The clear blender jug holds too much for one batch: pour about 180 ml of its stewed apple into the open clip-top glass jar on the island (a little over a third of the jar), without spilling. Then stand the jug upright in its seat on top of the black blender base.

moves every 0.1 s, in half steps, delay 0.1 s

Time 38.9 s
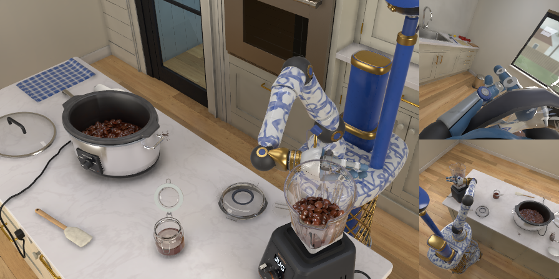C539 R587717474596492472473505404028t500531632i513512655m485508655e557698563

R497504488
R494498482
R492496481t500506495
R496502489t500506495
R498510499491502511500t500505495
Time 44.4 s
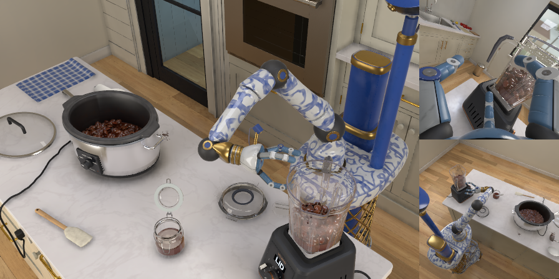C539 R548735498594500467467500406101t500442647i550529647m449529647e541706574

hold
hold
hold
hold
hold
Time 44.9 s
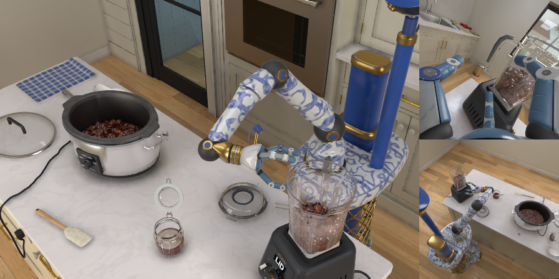C539 R548735498594500467467500406101t500442647i550529647m449529647e541706574

hold
hold
hold
hold
hold
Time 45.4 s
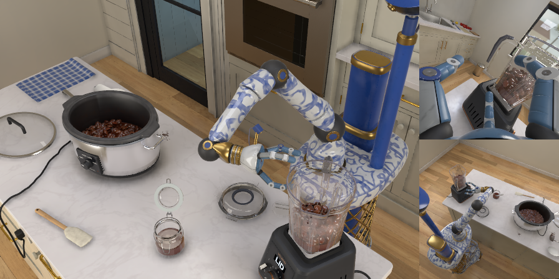C539 R548735498594500467467500406101t500442647i550529647m449529647e541706574

hold
hold
hold
hold
hold
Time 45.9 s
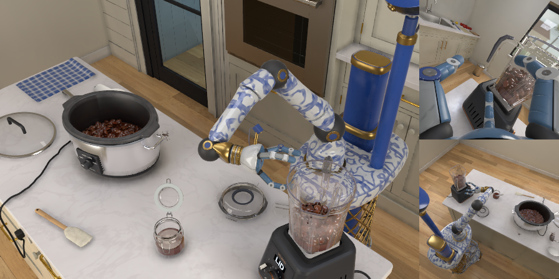C539 R548735498594500467467500406101t500442647i550529647m449529647e541706574

done
